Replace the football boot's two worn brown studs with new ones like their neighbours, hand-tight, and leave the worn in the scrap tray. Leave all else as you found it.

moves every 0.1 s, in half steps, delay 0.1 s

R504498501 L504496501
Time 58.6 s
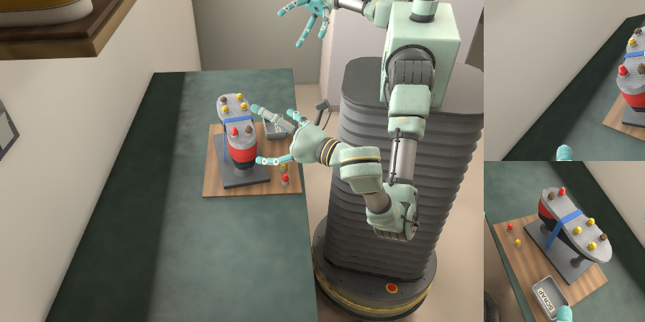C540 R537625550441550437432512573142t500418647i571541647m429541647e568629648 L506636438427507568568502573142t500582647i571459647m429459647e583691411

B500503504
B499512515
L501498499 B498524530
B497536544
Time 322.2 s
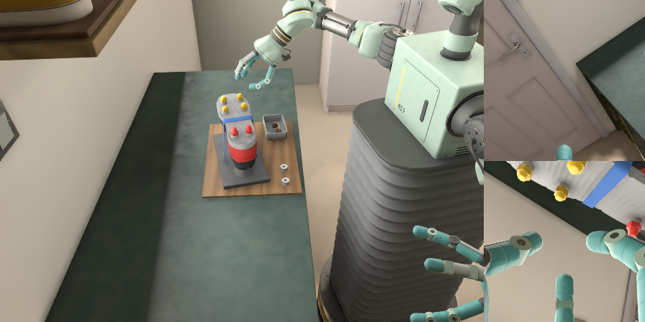C540 R492647520434574492510499401045t500469647i527515647m474515646e544624591 L561636337404507527527502596142t500582647i571459647m429459647e642691349

done
